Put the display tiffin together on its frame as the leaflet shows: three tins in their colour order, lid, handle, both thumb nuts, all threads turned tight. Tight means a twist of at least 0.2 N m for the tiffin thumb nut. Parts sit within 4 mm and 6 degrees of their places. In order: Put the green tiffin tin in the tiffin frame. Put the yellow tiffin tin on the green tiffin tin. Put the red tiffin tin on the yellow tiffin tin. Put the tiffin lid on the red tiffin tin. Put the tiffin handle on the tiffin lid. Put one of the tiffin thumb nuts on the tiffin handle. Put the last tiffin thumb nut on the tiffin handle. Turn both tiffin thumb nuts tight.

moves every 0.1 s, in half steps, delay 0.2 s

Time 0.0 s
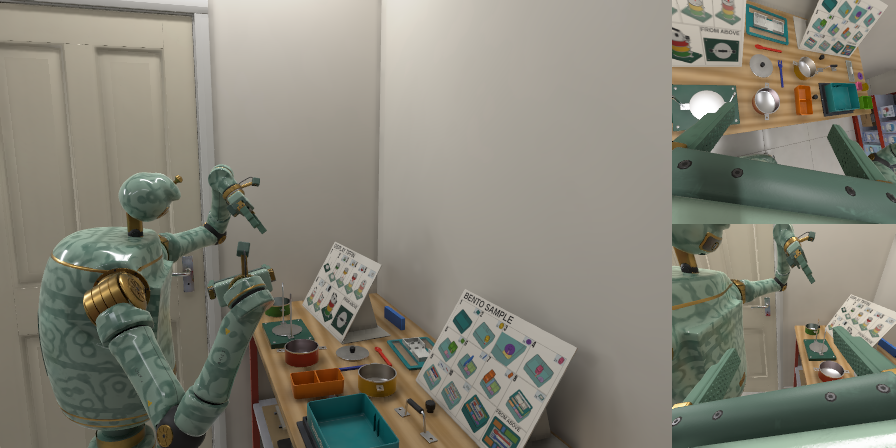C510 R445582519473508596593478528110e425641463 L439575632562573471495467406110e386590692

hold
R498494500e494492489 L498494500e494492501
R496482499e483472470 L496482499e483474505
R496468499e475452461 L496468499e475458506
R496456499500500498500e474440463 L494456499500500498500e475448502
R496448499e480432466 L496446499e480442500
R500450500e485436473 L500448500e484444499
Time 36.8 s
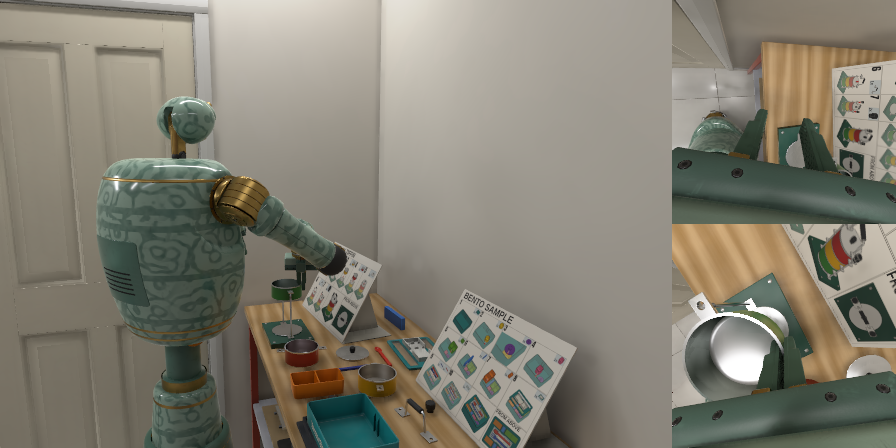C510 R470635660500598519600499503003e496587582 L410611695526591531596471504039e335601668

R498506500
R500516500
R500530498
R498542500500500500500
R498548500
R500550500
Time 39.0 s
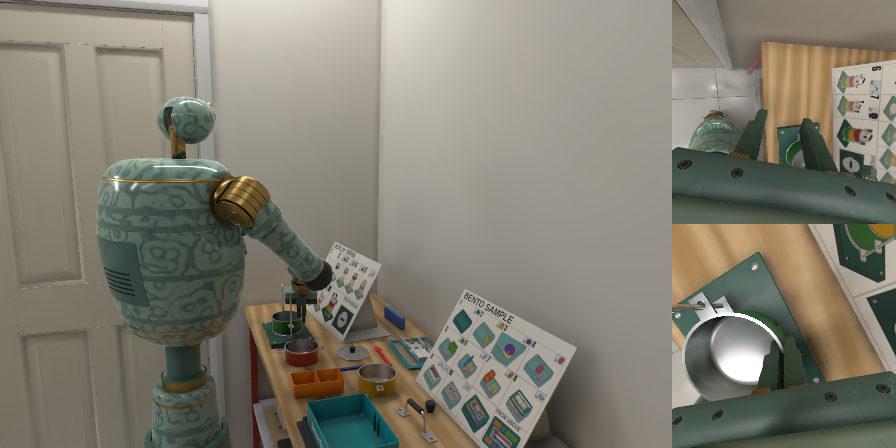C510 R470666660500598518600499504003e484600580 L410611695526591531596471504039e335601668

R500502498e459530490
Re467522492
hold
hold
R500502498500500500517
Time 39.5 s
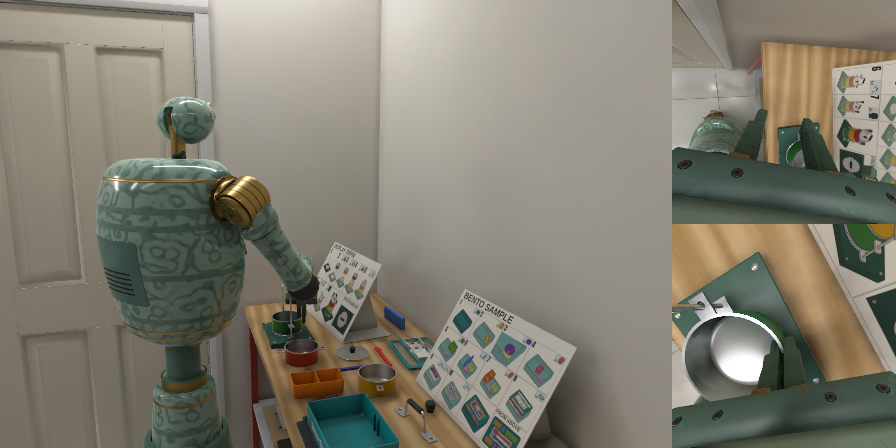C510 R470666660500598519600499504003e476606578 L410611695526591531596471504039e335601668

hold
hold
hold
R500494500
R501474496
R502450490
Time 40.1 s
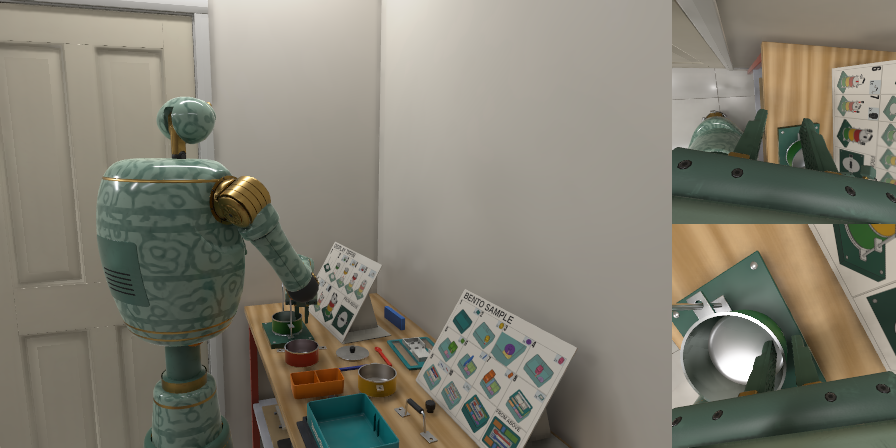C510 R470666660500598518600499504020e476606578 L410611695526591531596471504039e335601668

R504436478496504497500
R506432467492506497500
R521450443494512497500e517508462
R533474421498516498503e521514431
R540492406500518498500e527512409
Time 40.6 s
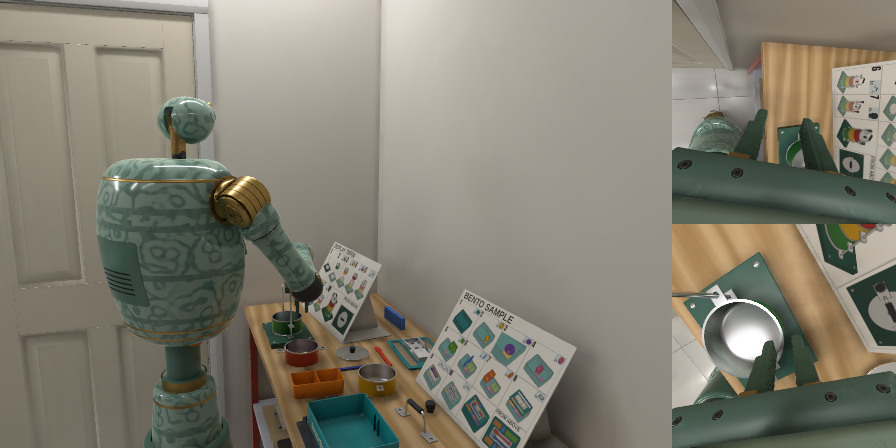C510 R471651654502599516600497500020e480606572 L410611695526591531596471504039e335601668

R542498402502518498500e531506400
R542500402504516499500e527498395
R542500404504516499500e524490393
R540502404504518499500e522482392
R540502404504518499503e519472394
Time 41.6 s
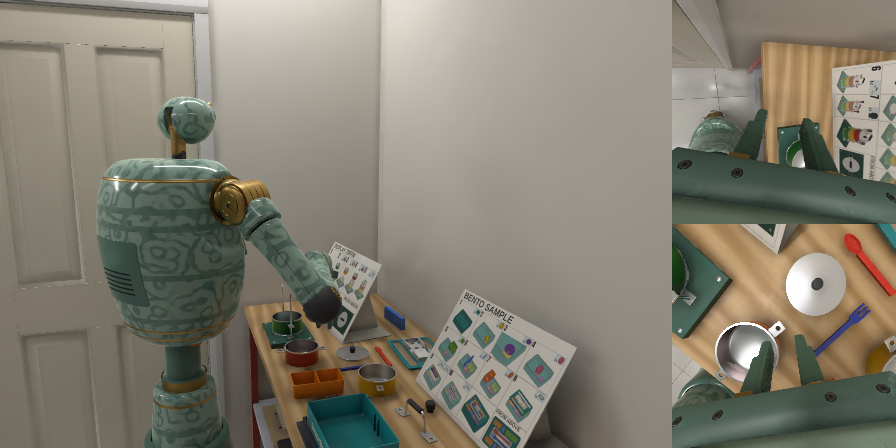C510 R493649602513597522594495467026e492595515 L410611695526591531596471504039e335601668

R550512418505522497503
R549514430507528495500
R547514444509532498500
R547516452511532498500e487472469
R548518458511532498503e481486472
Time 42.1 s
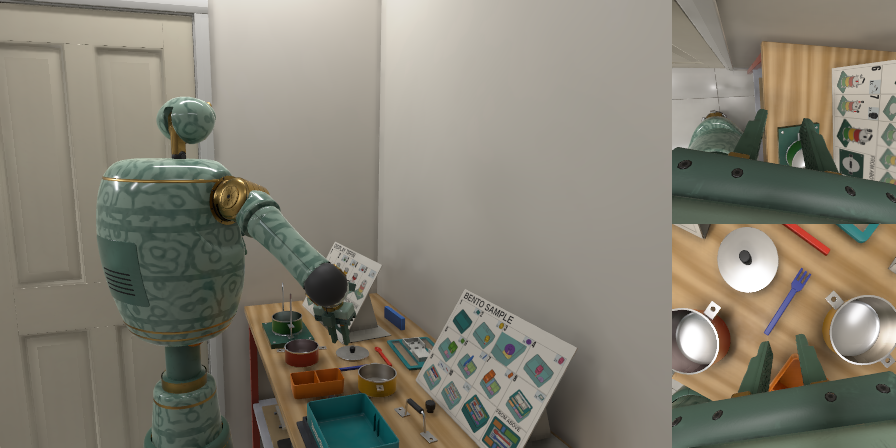C510 R506652580521595524584495446029e494577497 L410611695526591531596471504039e335601668

R539516466508526499500e483494481
R529512477506518499500
R514506488
hold
hold
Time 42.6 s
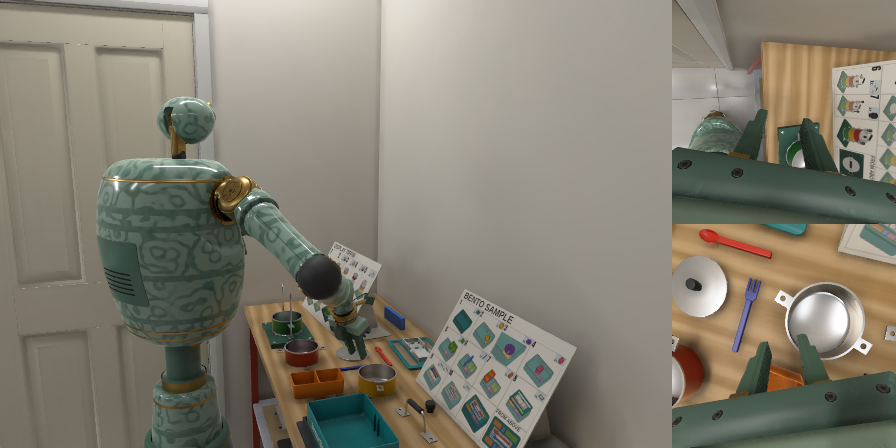C510 R516656571527593526569500428032e490574492 L410611695526591531596471504039e335601668

hold
hold
hold
R500500502
hold
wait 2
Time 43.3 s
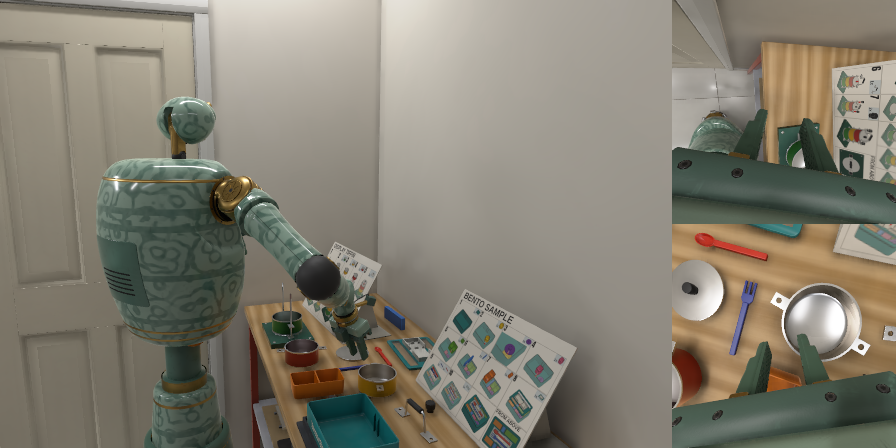C510 R516656571528593526570499428032e490575492 L410611695526591531596471504039e335601668

R506522503
R513546508
R514550511
R512544510 L500500500
R510538510502500500500
R508532510
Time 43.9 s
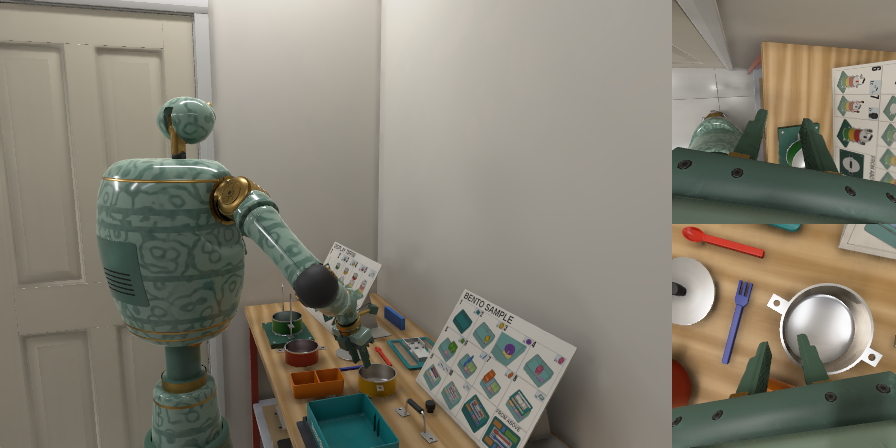C510 R519664573527593525570499428032e489581495 L410611695526591531596471504039e335601668

R505518505
Re493510503
hold
R498500500500500500468
hold
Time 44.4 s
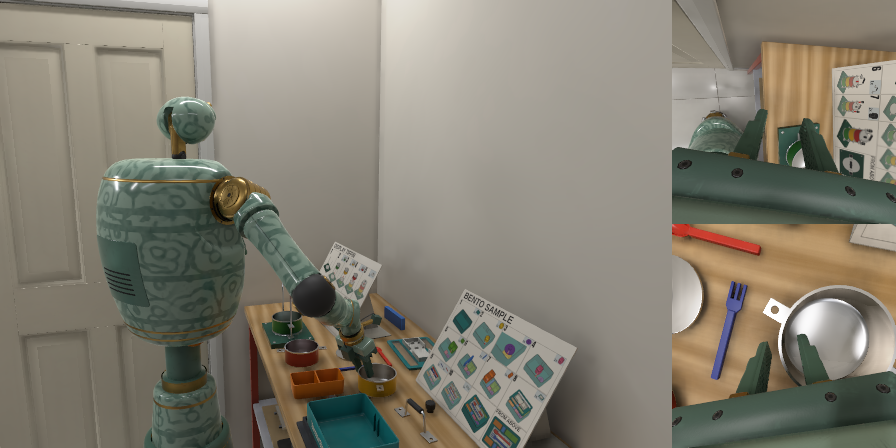C510 R520671575527593526570500428032e487587499 L410611695526591531596471504039e335601668

hold
hold
hold
hold
R495470505
R485440514
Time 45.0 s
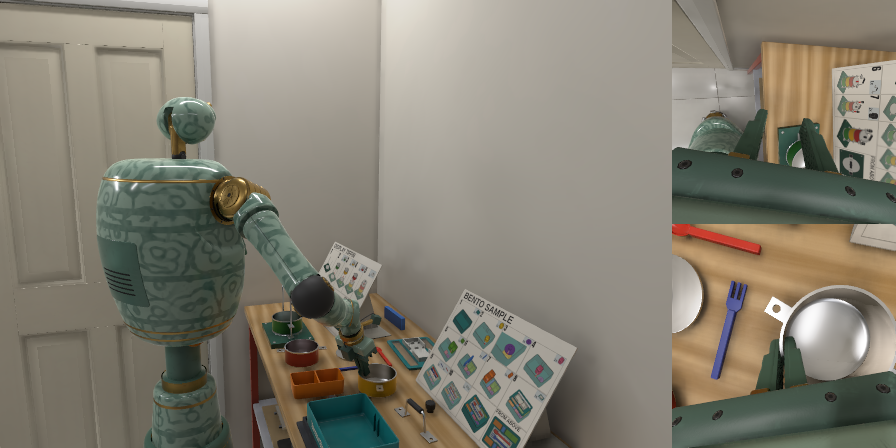C510 R520671575527593526570499428005e487587499 L410611695526591531596471504039e335601668

R465432534498498500500
R447434555500494500500e503514517
R439436566500492500500e497532528
R434440569500494500500e497542540
R434442571500494500500e497550552
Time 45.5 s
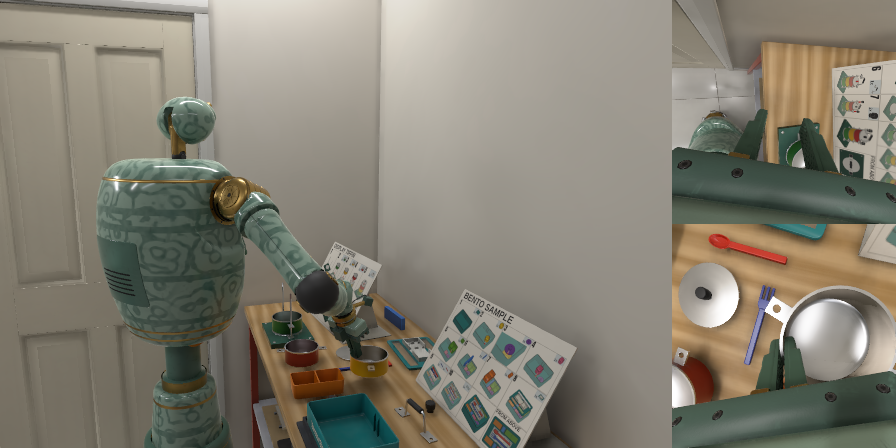C510 R512656584527593527571500430005e489587501 L410611695526591531596471504039e335601668

R434440571500492500500e494554564
R434440569500492502500e491556574
R434442569500494500500e486556585
R434444569500494500500e484554597
R436442570500494500500e479548606
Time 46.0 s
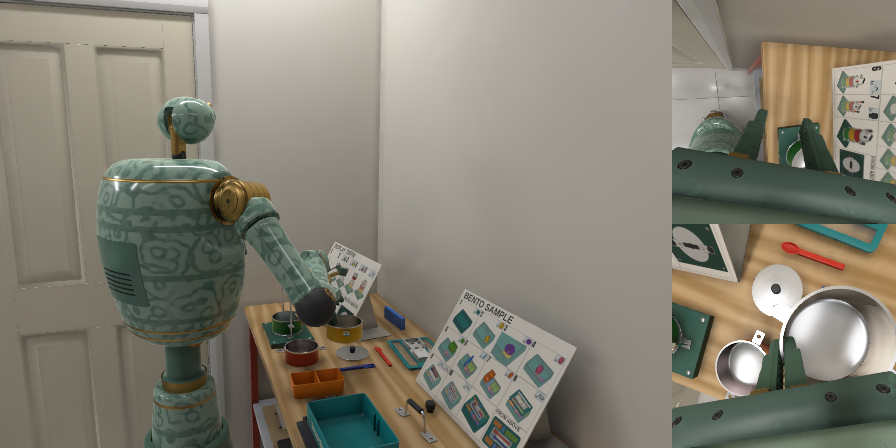C510 R494640603525593528575500434005e486602519 L410611695526591531596471504039e335601668

R436442570500494500500e473542615
R434444569500494500500e474530619
R434442569500492500500e506500621
R434440571500492500500e552456625
R434442569500492500500e580418629
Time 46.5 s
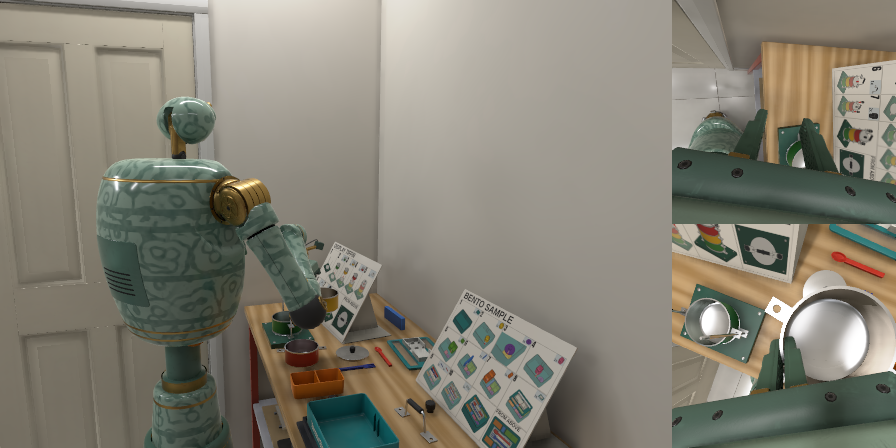C510 R477626620523593529578500438004e481611544 L410611695526591531596471505039e335601668

R437442566498494502500e574394629
R437442566498494502500e548386627
R435444567500494502500e521390618
R434456571500494502500e493410602
R439474576500492502500e472438584
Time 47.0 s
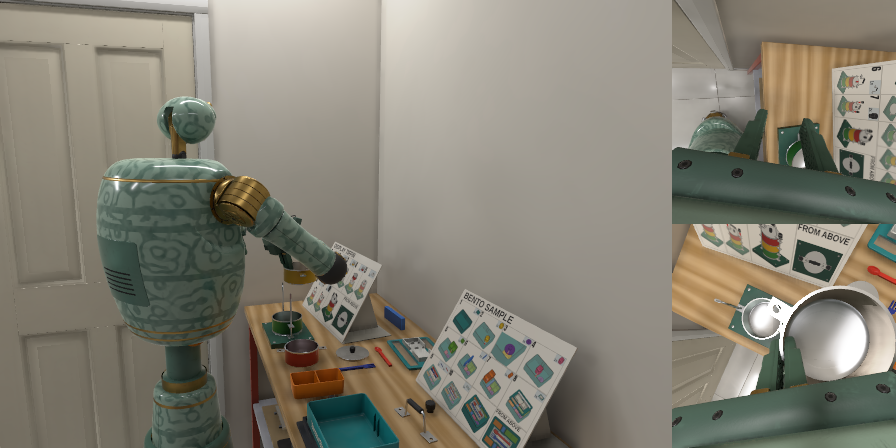C510 R458608642522592531583499444004e497583586 L410611695526591531596471505039e335601668

R460518576500492502500e453504544
R477562569502492502500e441562510
R492584555e447576488
R501588541504496501500e463560481
R502582525
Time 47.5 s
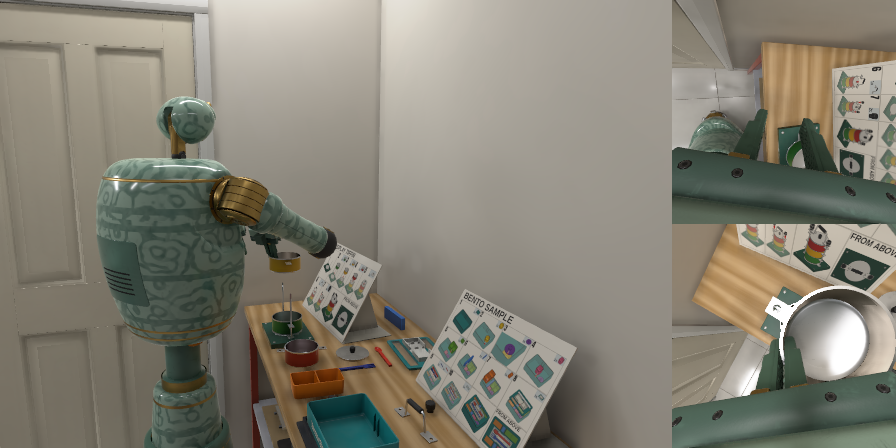C510 R446613662519593531586499449005e484585597 L410611695526591531596471505039e335601668

R502572511
R504560503
R504550499
R503530496
hold
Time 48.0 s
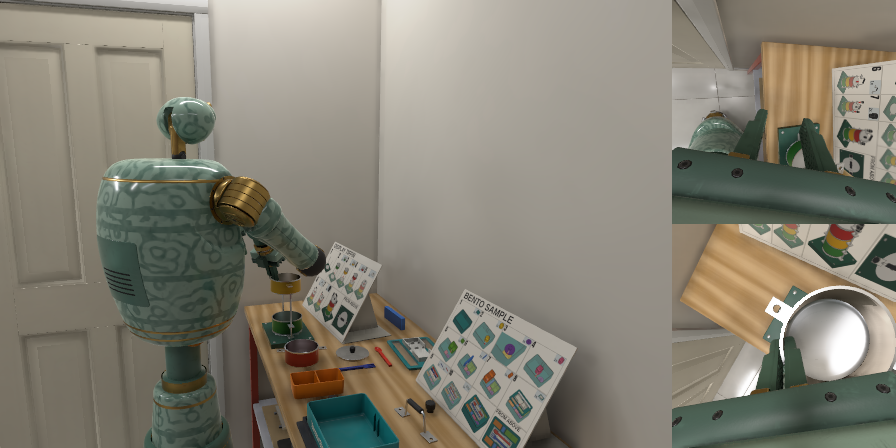C510 R446632667519593533587499451004e480593593 L410611695526591531596471504039e335601668

hold
hold
hold
R502502500498500498500
R502502502498498498500
hold
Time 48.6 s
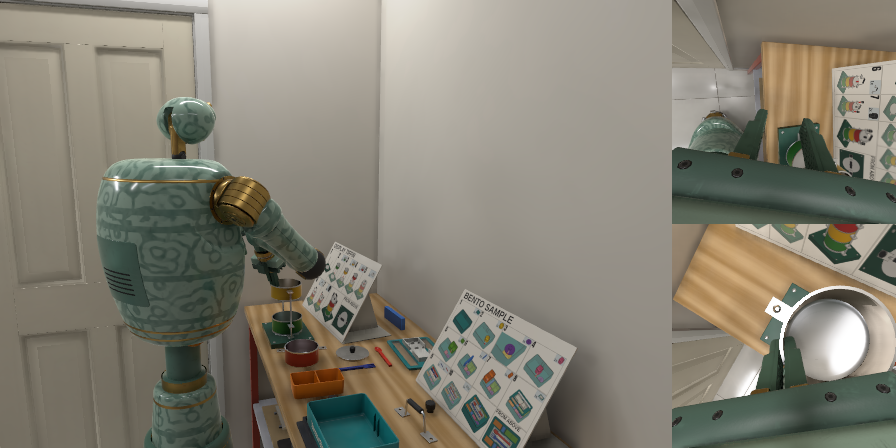C510 R446635667519593533587499451004e480593592 L410611695526591531596471504039e335601668

hold
hold
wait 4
R500506498502500498500
R500516498
R500532498
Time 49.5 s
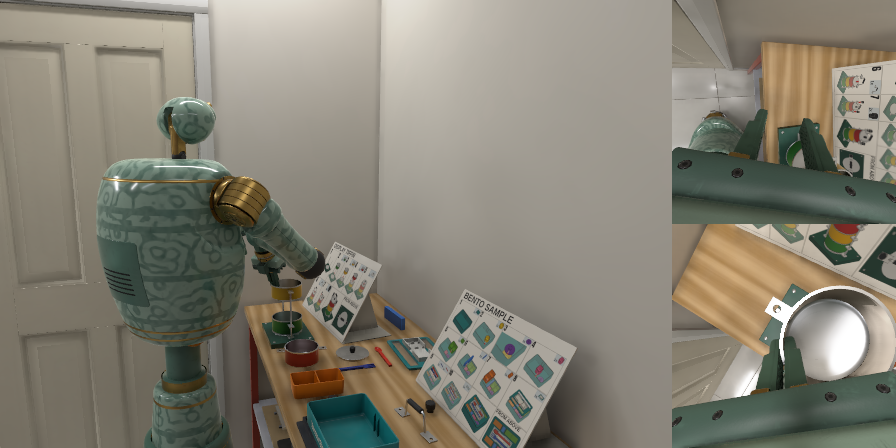C510 R446635667520592533587499452004e480593593 L410611695526591531596471504039e335601668

R498544500
R498550500
R500548500
R500544498
R500538498500502500500
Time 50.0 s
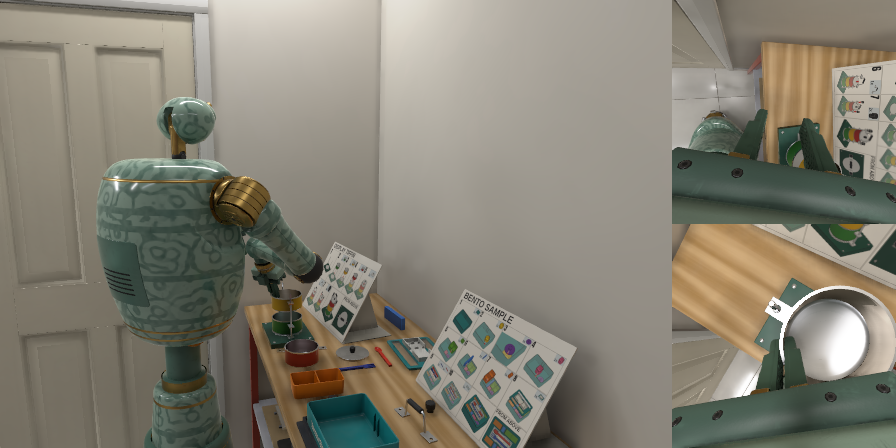C510 R446648667520592533588499452005e479596590 L410611695526591531596471504039e335601668

R500528500
R500518500
R500508498
hold
hold
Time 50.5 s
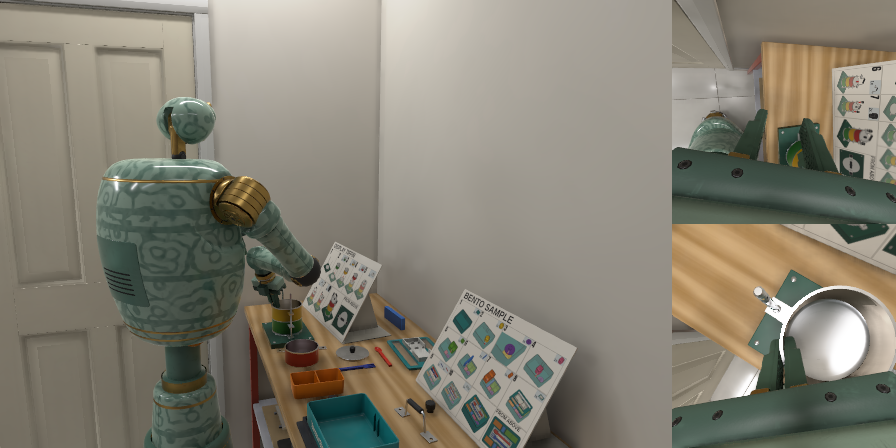C510 R446654667520592533587499451005e477598590 L410611695526591531596471504039e335601668

R500504498500500500516
hold
hold
hold
R497486493
R492464486
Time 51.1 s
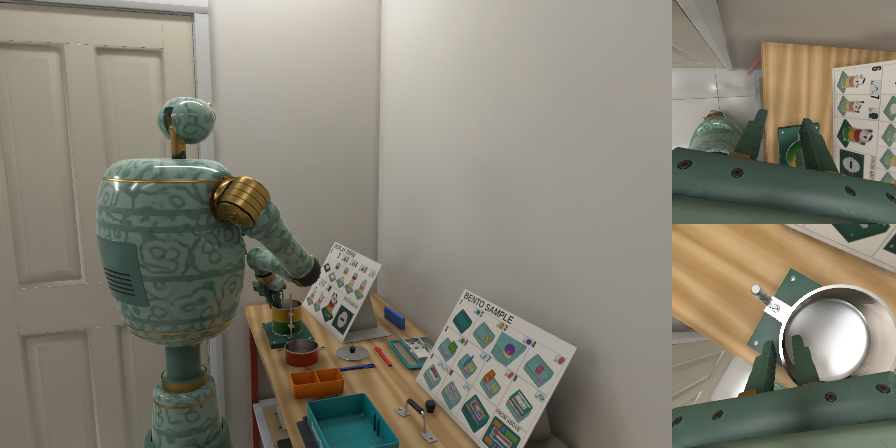C510 R446655667520592533587499451021e477598590 L410611695526591531596471504039e335601668

R491446474500504500500
R493436462498512502500
R498438443498526502504
R508446422495542503500e496524469
R524472415495550503506e494532454
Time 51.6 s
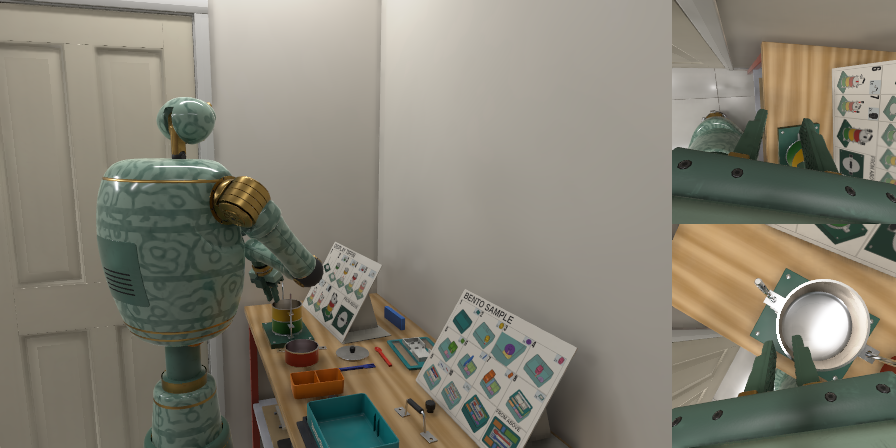C510 R445642660521592532584499445021e480599586 L410611695526591531596471504039e335601668

R540512416498552500500
R551542420498552500500
R555554423498550498500
R553556424498546498505
R552556426499544496500
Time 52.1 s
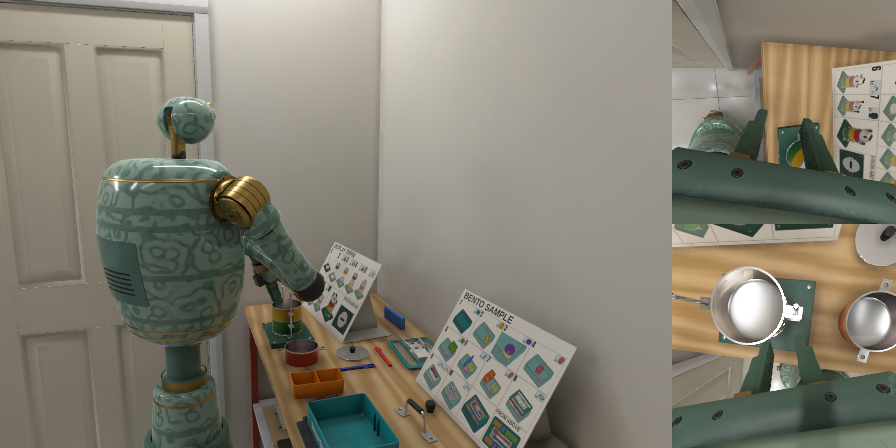C510 R454643638531593518551500414027e482606570 L410611695526591531596471504039e335601668

R544548437501540496500
R533534453501530496500
R519520473500518498500
R508508487
hold
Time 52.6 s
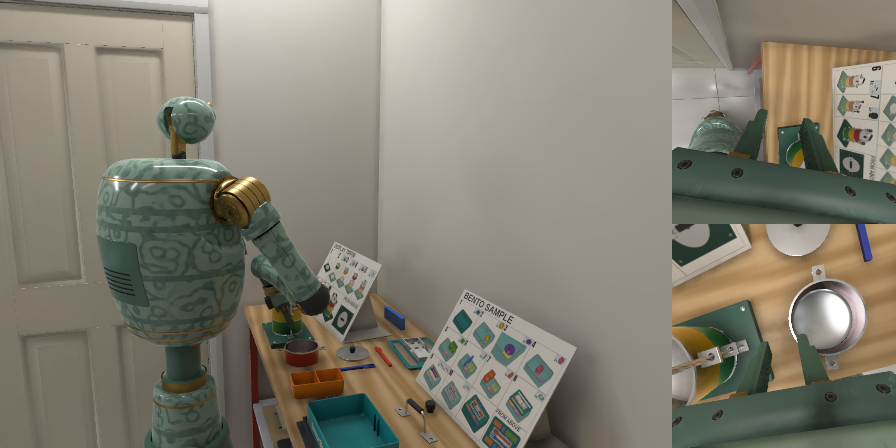C510 R466656621538592507518500402032e484608556 L410611695526591531596471504039e335601668

hold
hold
hold
R509522504
R519544506500500502500
R522548504
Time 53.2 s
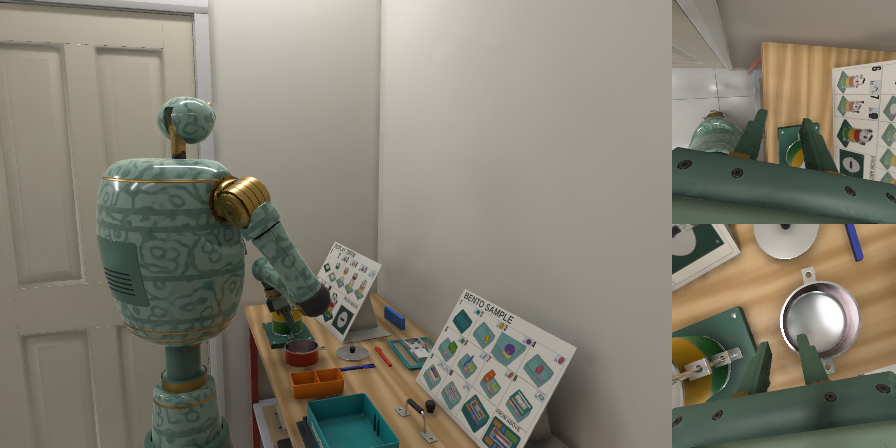C510 R467658621538592506517500401032e485608556 L410611695526591531596471504039e335601668

R520544504
R516540501
R514532501
R508518501
hold
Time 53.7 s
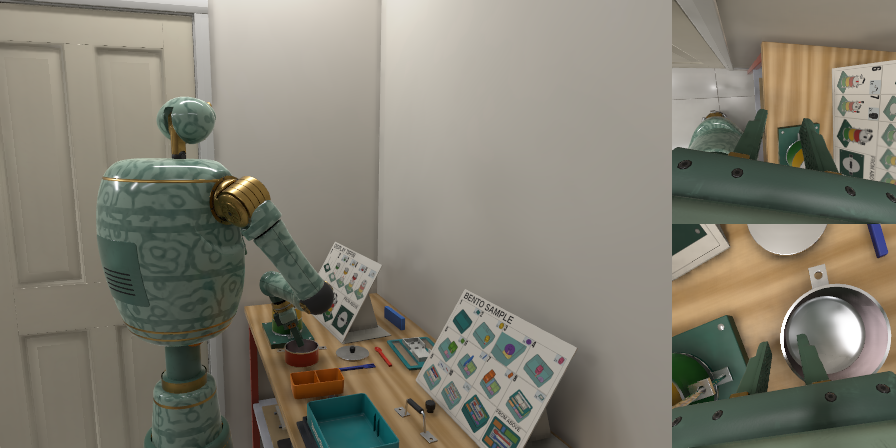C510 R472670622538592506517500401032e487606556 L410611695526591531596471504039e335601668

hold
R498498500500500500469
hold
hold
hold
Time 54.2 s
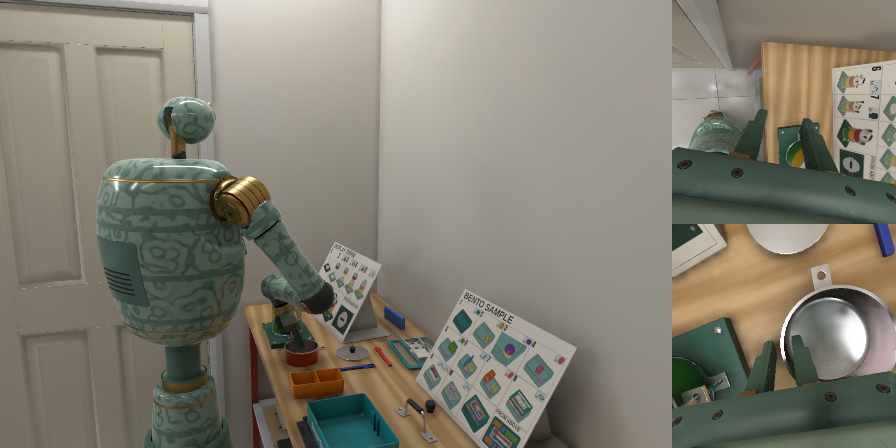C510 R472671622538592506517500401006e487606556 L410611695526591531596471504039e335601668

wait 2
R500470498
R500438500500496502500
R498416502497476506500
R498400502493456507500
R496394501492446509500
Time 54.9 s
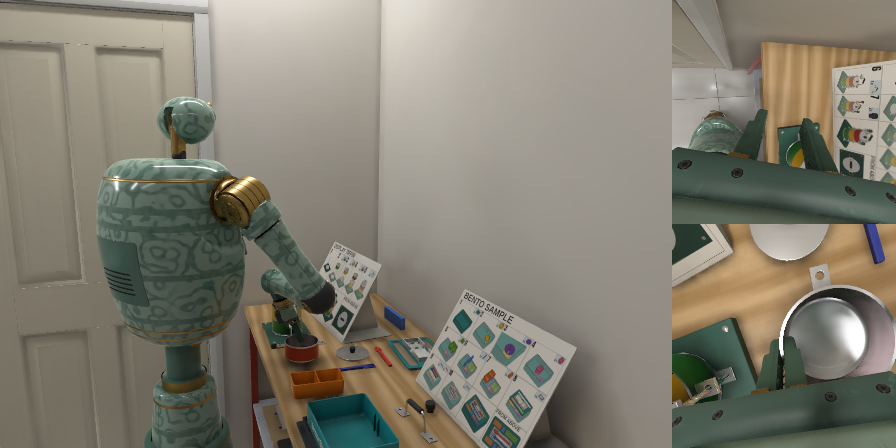C510 R472662622536593507520500402004e490604555 L410611695526591531596471504039e335601668

R498392502492444509500
R495392503495442507500
R493394505497442506500
R485404514497440504500
R477418526499438504500
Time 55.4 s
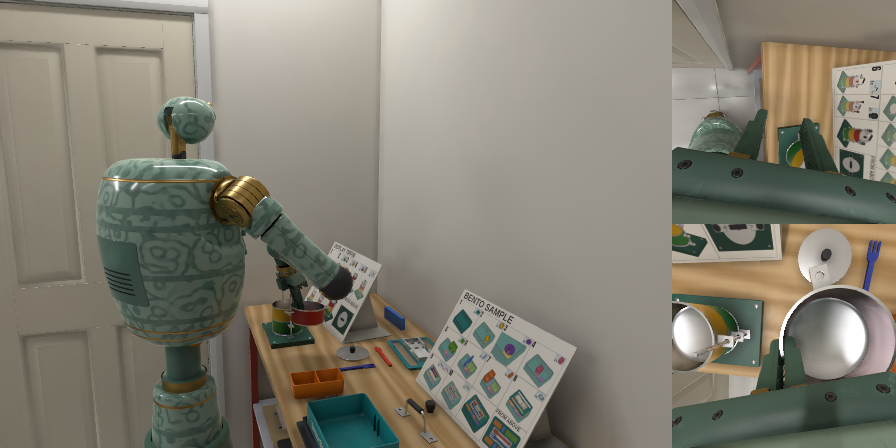C510 R471633623522596517566498425004e502592557 L410611695526591531596471504039e335601668

R464438542501438504500e500486543
R455458557504440503500e480506553
R444480571506440501500e463522560
R434496581508442499500e448530562
R432502585510444500500e438534560
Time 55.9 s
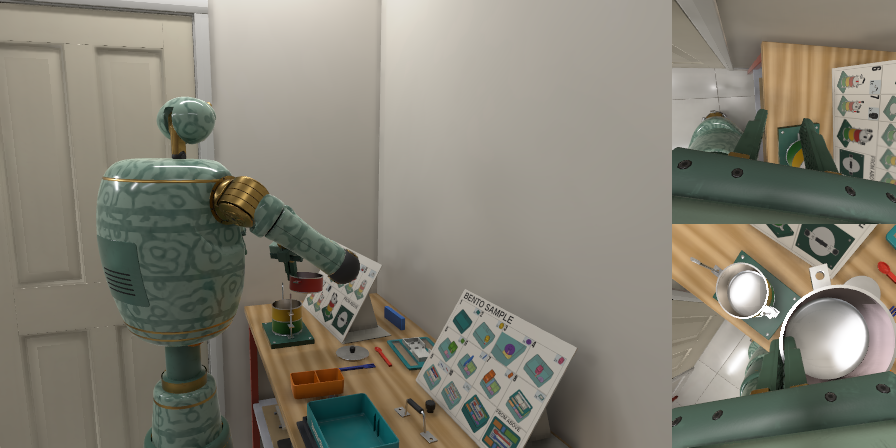C510 R462616634507596526596501473004e501590570 L410611695526591531596471505039e335601668

R434508583513446498500
R445522567513452498500
R461536548513460498500
R479548525510476500500
R495558507504492499500
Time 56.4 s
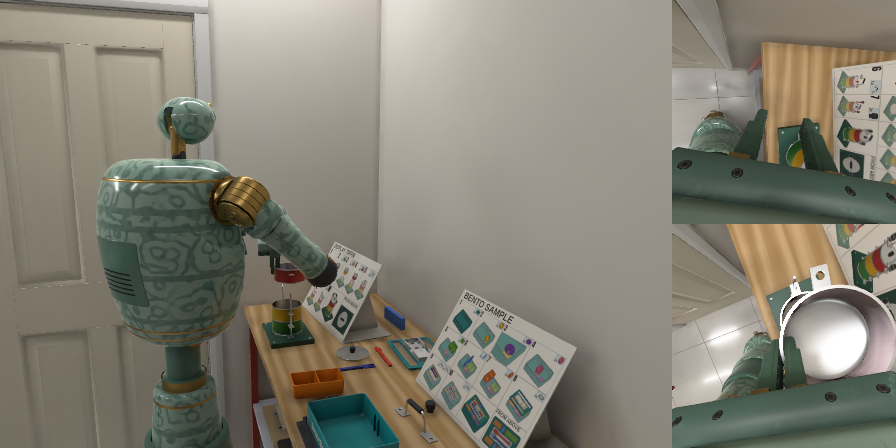C510 R445620655492594533597500523004e486598581 L410611696526591531596471505039e335601668

R500556498
R500546498
R500526498
hold
R500500498
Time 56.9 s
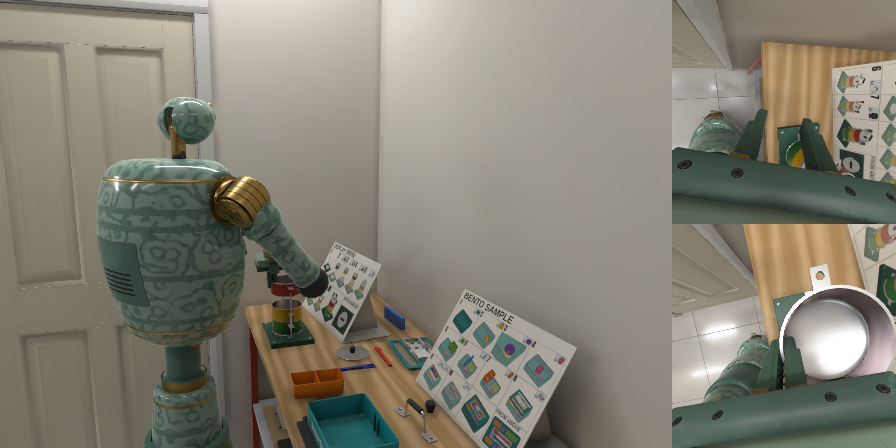C510 R443633657490593535595499531004e483603577 L410611695526591531596471504039e335601668

hold
hold
R500502500
R500506498502502500500
R500508498
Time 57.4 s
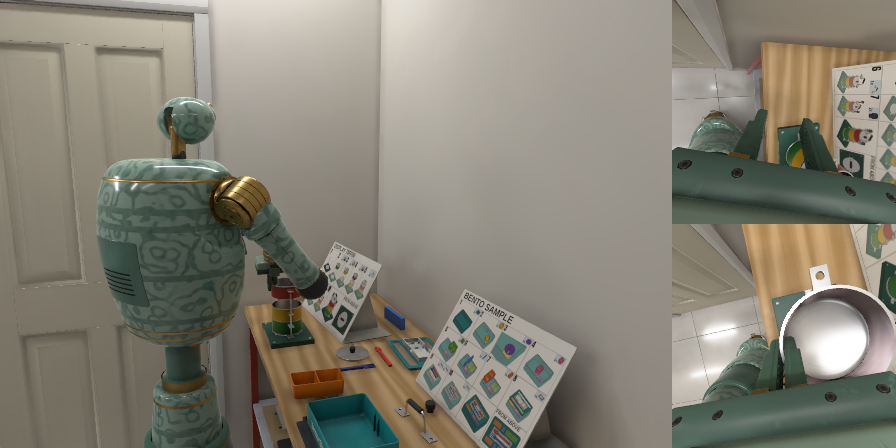C510 R444634657490593535595499530004e482603576 L410611695526591531596471504039e335601668

R500512498
R500520500
R500526500
R500524500e489508492
R500520498e489508492
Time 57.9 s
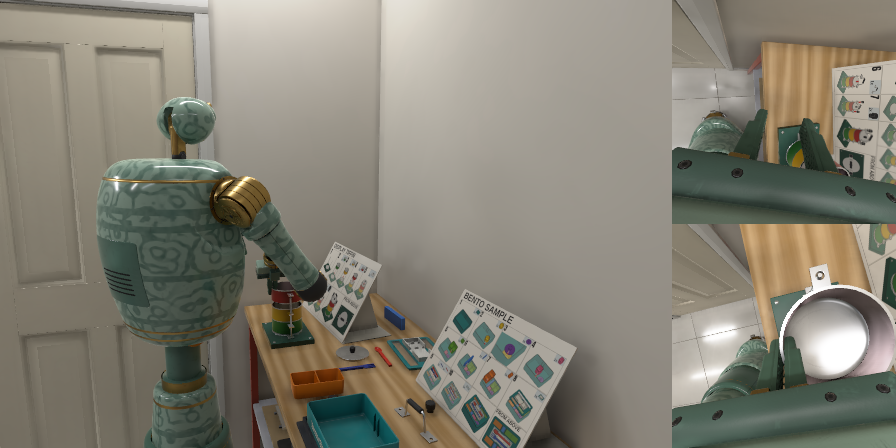C510 R444639657490593536596499530004e482604574 L410611695526591531596471504039e335601668

R500516498
R500512500
R500506500
R500504500500500500500
hold
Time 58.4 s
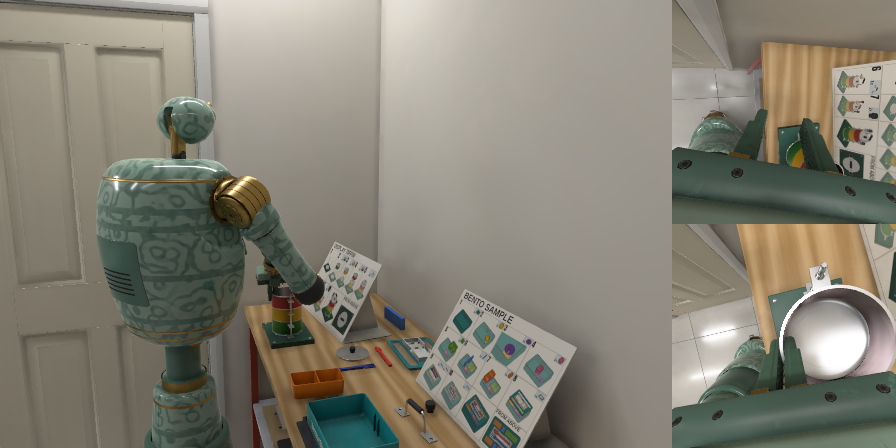C510 R444643657490593536596499529004e480606573 L410611695526591531596471504039e335601668

hold
R500504500500500500516
hold
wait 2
R501486492
R503462484
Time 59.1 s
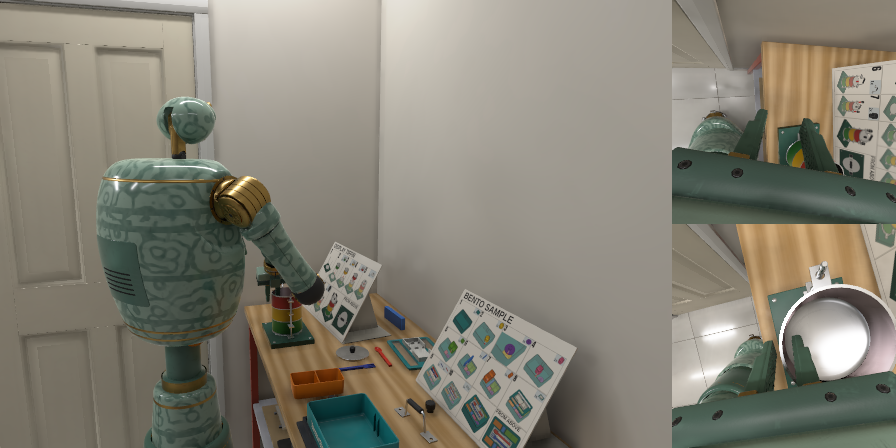C510 R444644657490593536596499529020e480606573 L410611695526591531596471504039e335601668

R505442472500504500500
R506434458498512502500
R508436445496522501505e519494487
R514444435494530499500e519494483
R532470439494536499504e523494472
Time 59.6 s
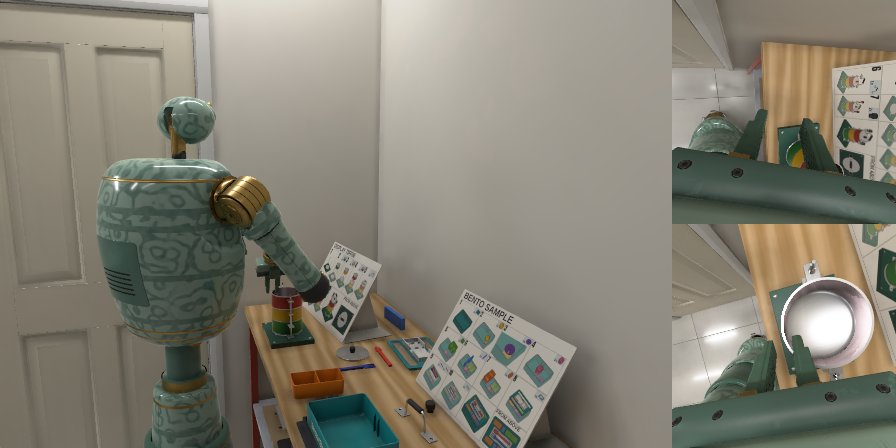C510 R445631649492593536597500523020e485604571 L410611695526591531596471504039e335601668

R556506449494538499500e525498452
R575534457496538499503e522502435
R584548463496538499500e520502426
R590554464498538500504
R590556466500538498500
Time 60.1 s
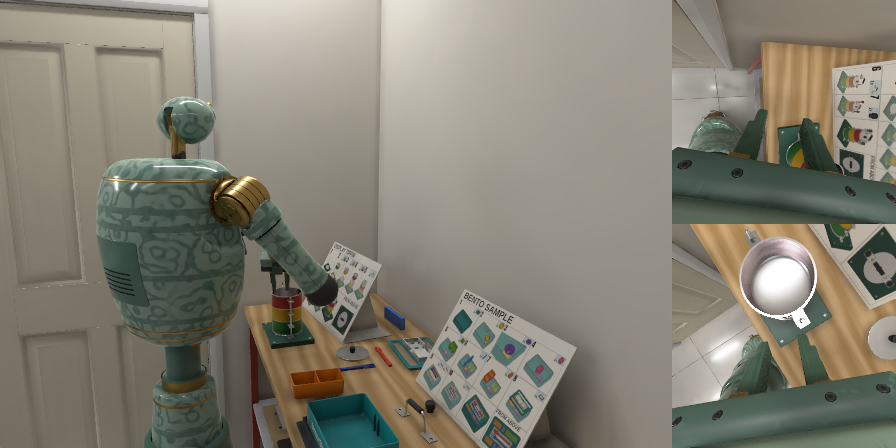C510 R459630635504594533599500489032e491603556 L410611695526591531596471504039e335601668

R590556466501538496503
R590554466501538496500
R590554466502536498504
R590554466504536499500e503492450
R590552466505538497503
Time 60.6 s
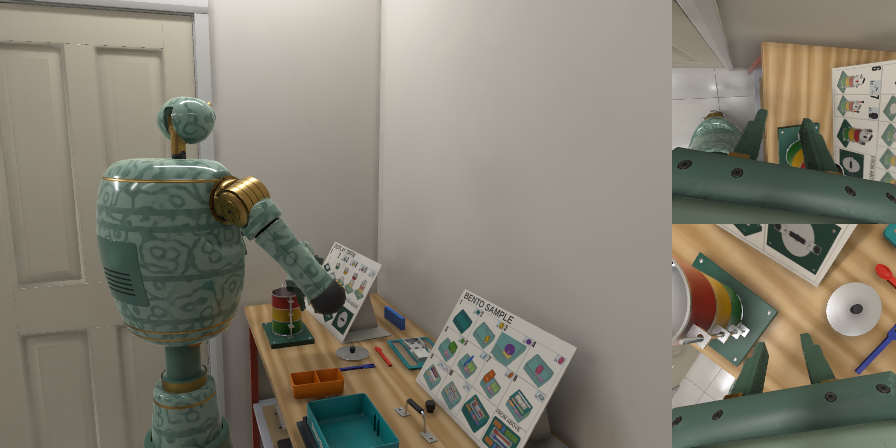C510 R484646626517594530589498455043e495600539 L410611695526591531596471504039e335601668

R587552467505536497500
R576546471505532497500
R557534478505524497500
R535520486505514497500
hold
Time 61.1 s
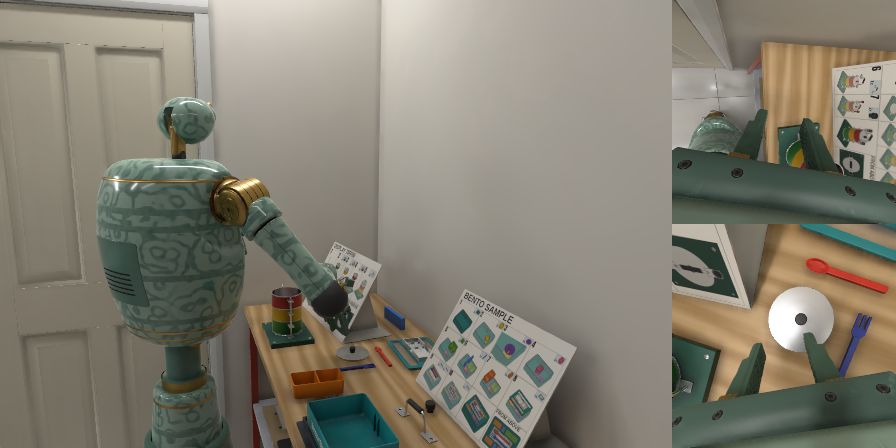C510 R507660617528592526570499429046e495599531 L410611695526591531596471504039e335601668

R500500498500502500503
hold
hold
hold
hold
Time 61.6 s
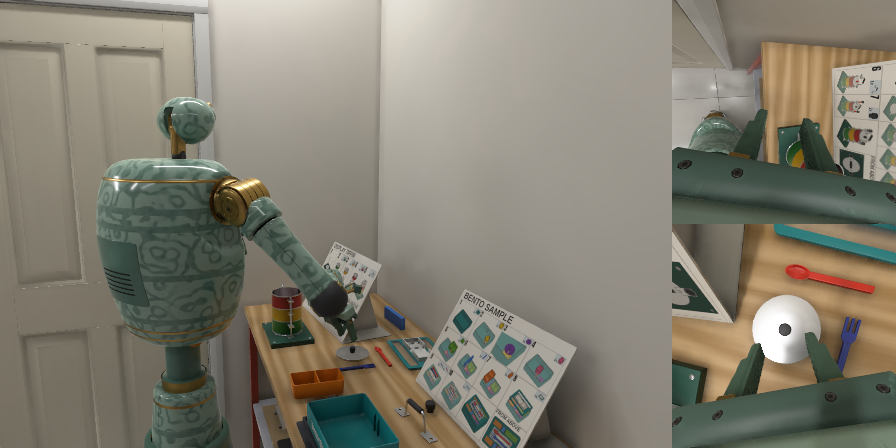C510 R509661616530592526567500426049e495599530 L410611695526591531596471504039e335601668

hold
hold
R500500502
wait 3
R506516503
R513534506
R515540509500498500500
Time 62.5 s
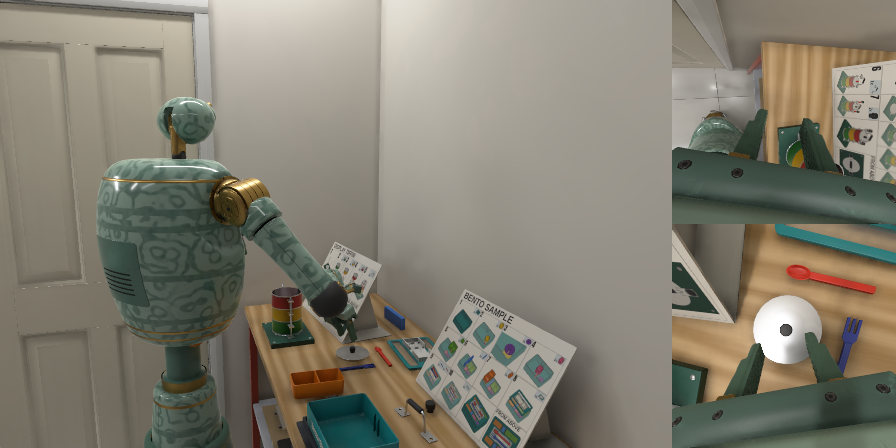C510 R510662616530592526567500426049e495599531 L410611695526591531596471504039e335601668

R513538508
R511534508
R509528508
R506516503
hold
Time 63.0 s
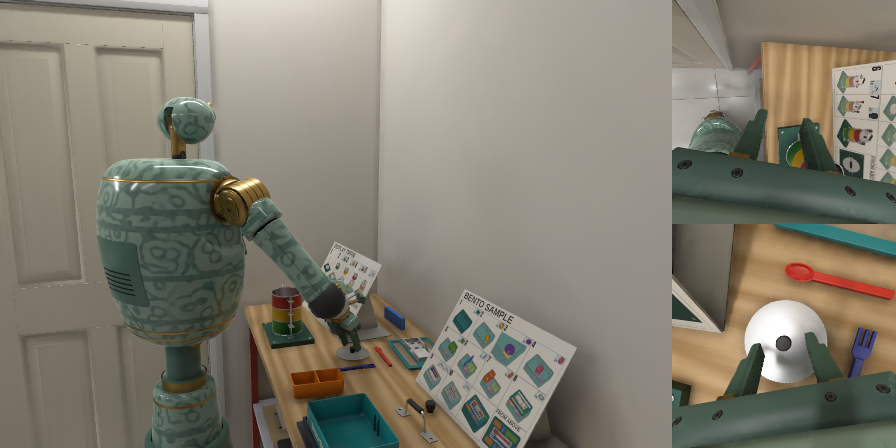C510 R513672619529592526568499426049e493602535 L410611695526591531596471504039e335601668

hold
R500498500500500500460
R500498500500500500460
R500498500500500500460
R500500500500500500482
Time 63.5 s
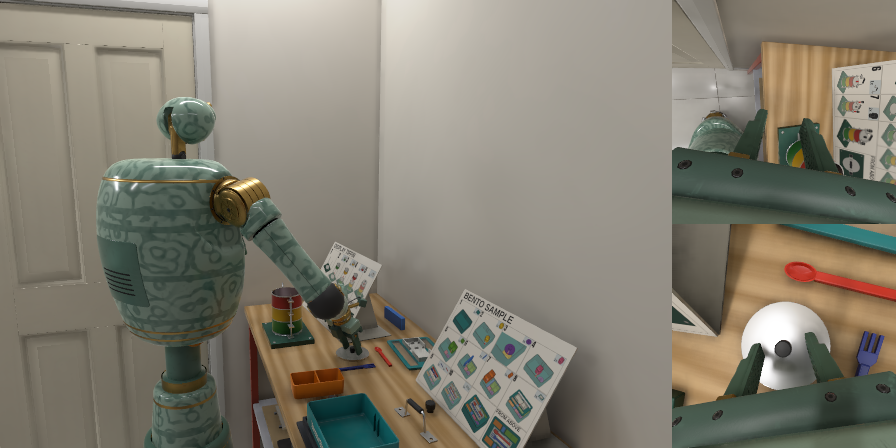C510 R514674619529592526568499426029e493602536 L410611695526591531596471504039e335601668

hold
hold
R498468500
R498436500500498500500
R498410500498488502500e524474482
R496396501498480502500
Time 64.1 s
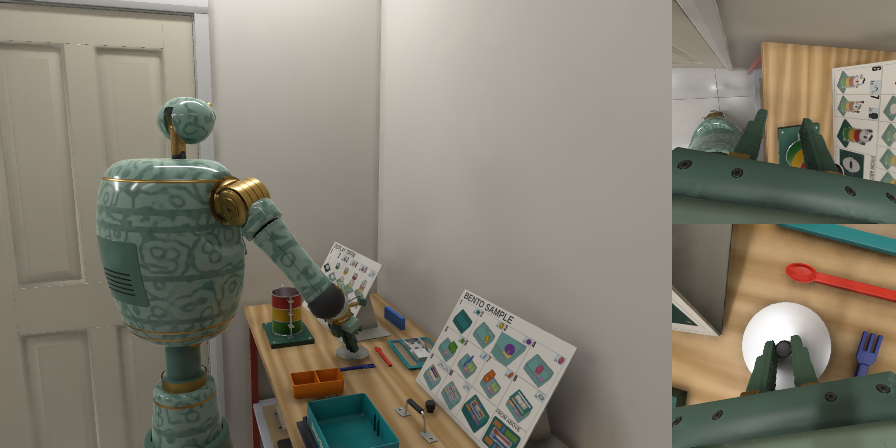C510 R514669619529592526568499427018e495600534 L410611695526591531596471504039e335601668

R488392508498474502500
R477396516496470501500
R453412532496470501500
R432428547498470502500
R421444555500472502500
